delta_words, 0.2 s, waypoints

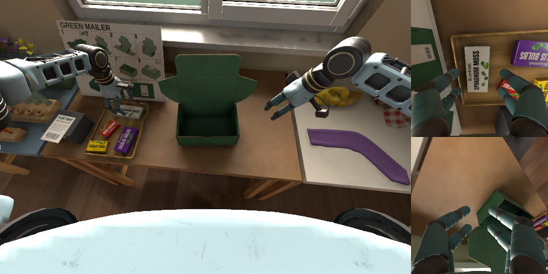R 229 441 333, -29 95 11, -80 -18 -57, 30, tips 19 -23 131, 19 23 131, -19 23 131, -19 -22 131. L -346 559 451, 0 100 0, -16 0 -99, 68, tips 19 42 131, 19 -42 131, -19 -42 131, -19 42 131. Base. Head 0 62. Camera 1412, 0 88 47, 100 0 0

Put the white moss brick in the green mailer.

R left 1 away 1 close 1t499501500i500500500m500499500r500501500 L down 11 near 1 tipaway 0 open 1t500500500i500500500m500500500r500500500 B500499500 E499500
